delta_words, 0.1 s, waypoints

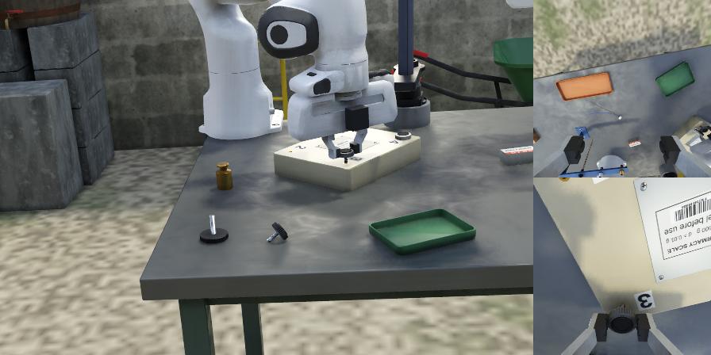R 103 435 1373, 0 100 0, 89 0 46, 29. L 394 204 1065, 0 100 0, -97 0 25, 80. Camera 504, -2 33 94, 100 8 0

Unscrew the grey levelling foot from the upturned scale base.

R down 1 near 1 ccw 31 open 9 L right 0
